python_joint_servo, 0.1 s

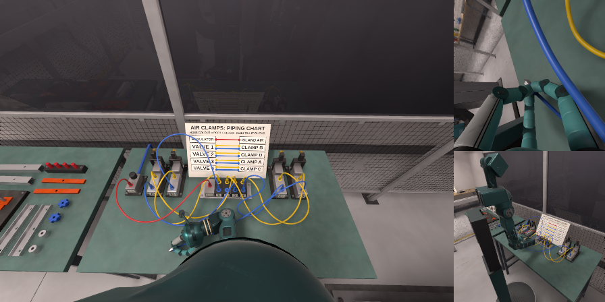R joints -15 0 69 84 -108 69, 213 255 57, -44 64 -63, 35 -52 -78, 0, tips 0 0 148, 10 6 150, -10 6 150. Torso joints 829. Base. Head 13 51. Camera 104 17 869, 61 14 -78, 22 -97 0
arm.servo_j([-0.263, 0.001, 1.212, 1.466, -1.890, 1.202])
arm.gripper.move(0.000)
arm.move_thumb(0.000, 0.000, 0.148)
arm.move_index(0.010, 0.006, 0.150)
arm.move_middle(-0.010, 0.006, 0.150)
torso.move(0.829)
base.move(0.000, 0.000, 0.000)
head.move(0.225, 0.889)

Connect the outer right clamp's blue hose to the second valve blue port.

arm.servo_j([-0.261, -0.012, 1.254, 1.475, -1.895, 1.232])
arm.gripper.move(0.033)
arm.move_thumb(0.000, 0.021, 0.130)
arm.move_index(-0.023, -0.013, 0.120)
arm.move_middle(0.023, -0.013, 0.120)
head.move(0.227, 0.889)
